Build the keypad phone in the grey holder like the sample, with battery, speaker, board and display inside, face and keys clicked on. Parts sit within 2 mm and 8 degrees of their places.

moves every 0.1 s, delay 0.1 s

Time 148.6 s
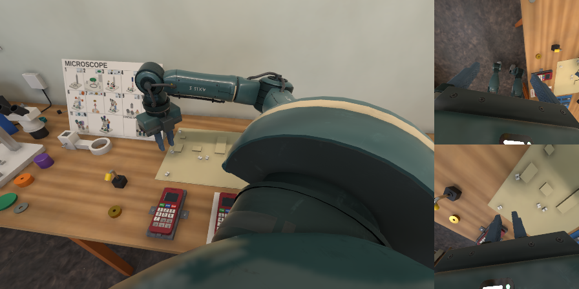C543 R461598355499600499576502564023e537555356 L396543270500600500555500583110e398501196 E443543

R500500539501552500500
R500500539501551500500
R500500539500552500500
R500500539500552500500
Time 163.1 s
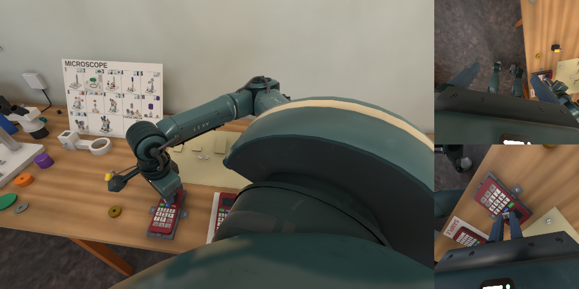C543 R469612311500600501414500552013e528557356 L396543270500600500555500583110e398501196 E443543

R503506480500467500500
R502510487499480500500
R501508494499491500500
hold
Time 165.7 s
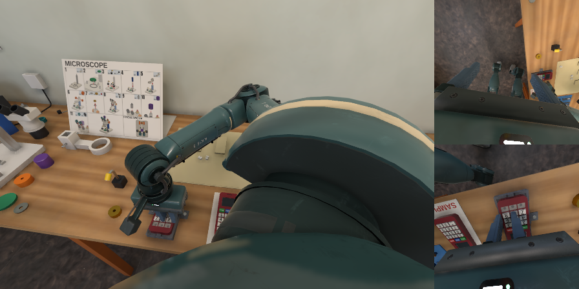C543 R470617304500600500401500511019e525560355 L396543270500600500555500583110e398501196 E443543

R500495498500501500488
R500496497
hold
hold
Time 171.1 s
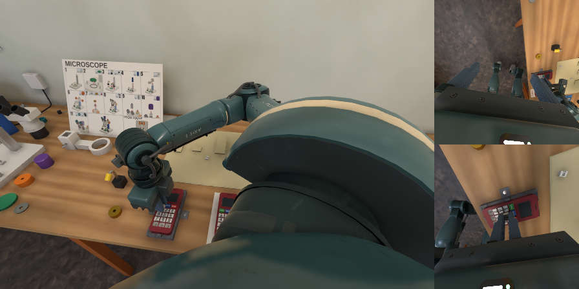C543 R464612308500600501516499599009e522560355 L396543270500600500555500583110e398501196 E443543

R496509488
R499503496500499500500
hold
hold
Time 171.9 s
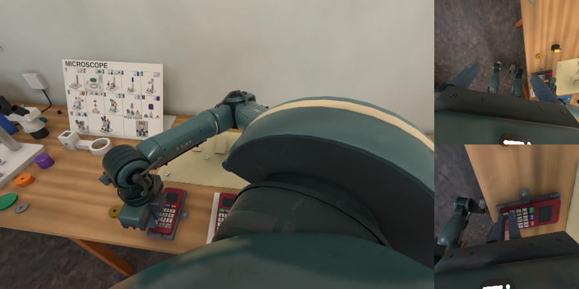C543 R461616301497600497512503599009e517564353 L396543270500600500555500583110e398501196 E443543

R500504500
R501503501
R502502502501500499500
R501501501504500497500
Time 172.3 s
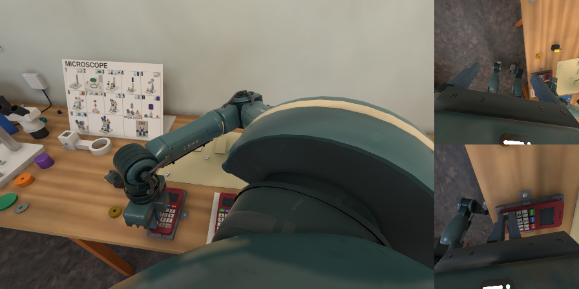C543 R461617301494600494511507599009e521564353 L396543270500600500555500583110e398501196 E443543

R500502499506501494500
R499502499505501495500
R499501500502500498500
hold
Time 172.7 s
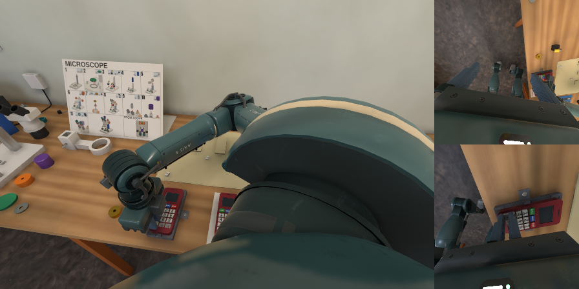C543 R461618301500600501512499599009e516565352 L396543270500600500555500583110e398501196 E443543

hold
R500500500500500500506
hold
hold
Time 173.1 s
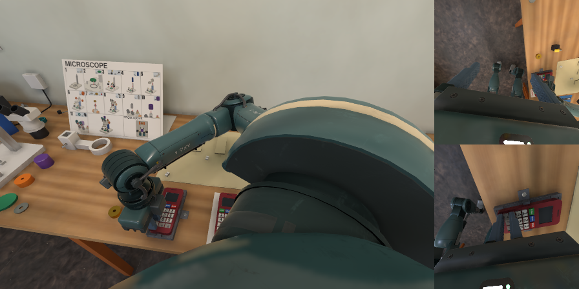C543 R461618301500600501512499599015e516565352 L396543270500600500555500583110e398501196 E443543

hold
R500499500
R500497500
R500495500500499500500
hold
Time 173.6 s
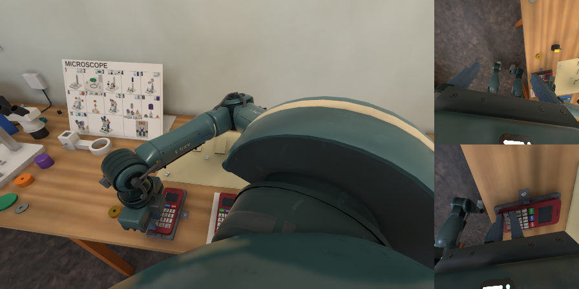C543 R461617301500600501512499599015e515565352 L396543270500600500555500583110e398501196 E443543

hold
R500500499
R500500499500500500492
hold
hold
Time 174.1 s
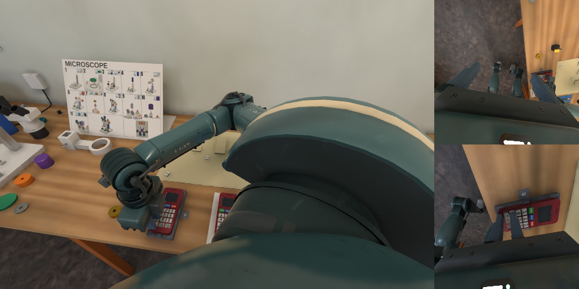C543 R461616301500600501511499599010e515564352 L396543270500600500555500583110e398501196 E443543

hold
R500502500
R500506500
R500508500
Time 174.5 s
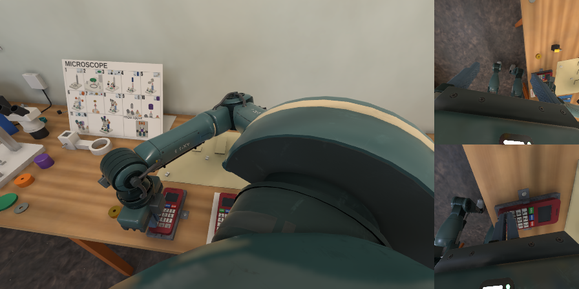C543 R461617301500600501511499599004e515564352 L396543270500600500555500583110e398501196 E443543

R500507500
R500507500
hold
hold
R503496505e505493504
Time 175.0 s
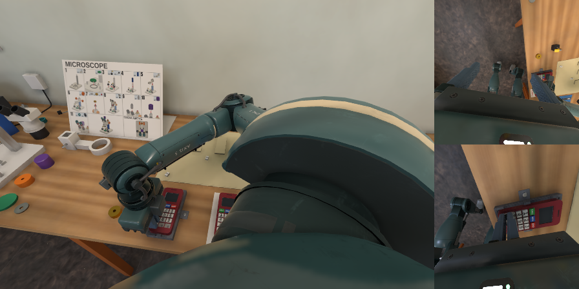C543 R461618301500600501511499599004e515565352 L396543270500600500555500583110e398501196 E443543

R507487513499501500500
R514487530499503500500
R522494545500503500518
R527499555500503500500
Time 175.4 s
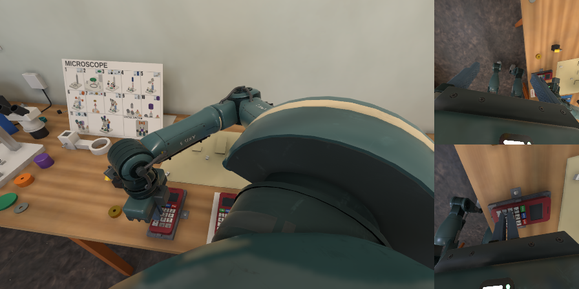C543 R465614310500600500514500599004e528558355 L396543270500600500555500583110e398501196 E443543

R529500558500504500500
R529499559500504500500
R529500558500504500500
R529500558501504500500
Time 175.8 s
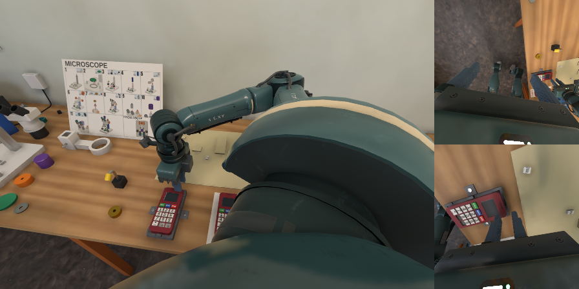C543 R476614331500600499518501598022e546551355 L396543270500600500555500583110e398501196 E443543

R529500557501504500500
R527500555500504500500
R524502549500503500500
R516510533
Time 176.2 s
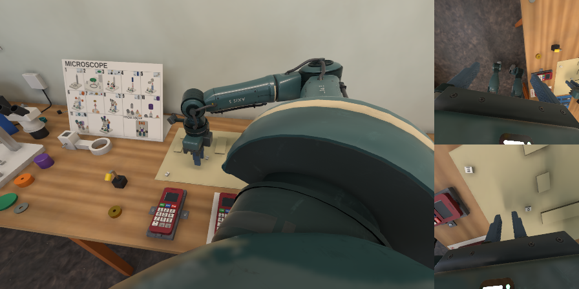C543 R488614355500600499524501597022e561543351 L396543270500600500555500583110e398501196 E443543

R508518517501501500500
R503515505
hold
hold
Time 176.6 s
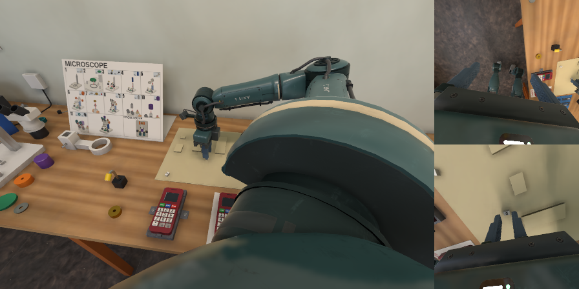C543 R492620364500600500526500596022e563543350 L396543270500600500555500583110e398501196 E443543

R499500500
hold
hold
hold
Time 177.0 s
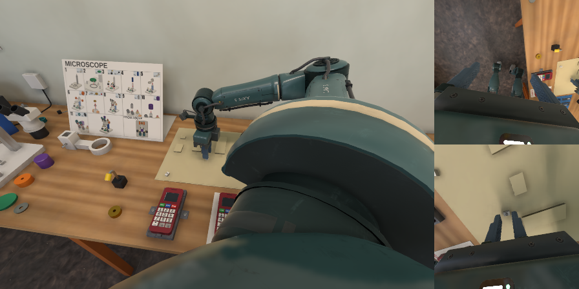C543 R492620364500600500526500597022e563543350 L396543270500600500555500583110e398501196 E443543

R500505499
R500510499
R501510500
R500507501
R500504500
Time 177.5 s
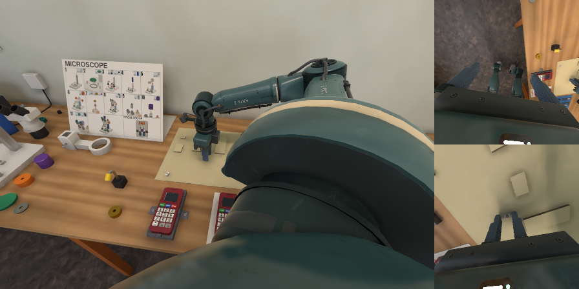C543 R492623364500600500526500597022e562543350 L396543270500600500555500583110e398501196 E443543

R500502500500500500486
hold
hold
hold
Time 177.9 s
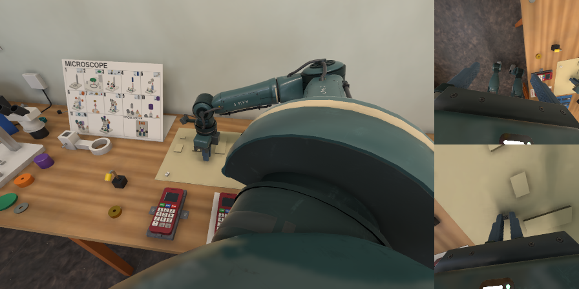C543 R492624364500600500526500597014e562544350 L396543270500600500555500583110e398501196 E443543

R500498500
R500487500
R499474496500498500500
R492472480500485500500
